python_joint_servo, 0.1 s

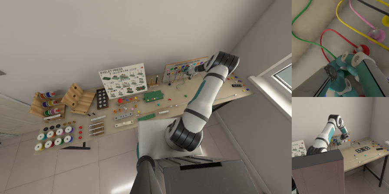R joints 37 60 75 54 46 -82, 694 -290 138, 50 36 -79, 85 -1 53, 32, tips 0 28 100, 5 -5 143, 11 18 148, -15 18 145, -6 -4 144. Torso joints 789. Base. Camera 1 179 918, 48 -4 -87, -8 -100 0
arm.servo_j([0.638, 1.055, 1.312, 0.950, 0.803, -1.427])
arm.gripper.move(0.032)
arm.move_thumb(0.000, 0.028, 0.100)
arm.move_index(0.005, -0.005, 0.143)
arm.move_middle(0.011, 0.018, 0.148)
arm.move_ring(-0.015, 0.018, 0.145)
arm.move_little(-0.006, -0.004, 0.144)
torso.move(0.789)
base.move(0.000, 0.000, 0.000)

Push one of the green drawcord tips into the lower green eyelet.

arm.servo_j([0.621, 1.071, 1.270, 0.923, 0.802, -1.381])
arm.gripper.move(0.052)
arm.move_thumb(0.000, 0.028, 0.101)
arm.move_index(-0.012, 0.001, 0.130)
arm.move_middle(0.006, 0.034, 0.149)
arm.move_ring(-0.018, 0.036, 0.149)
arm.move_little(0.010, 0.002, 0.131)
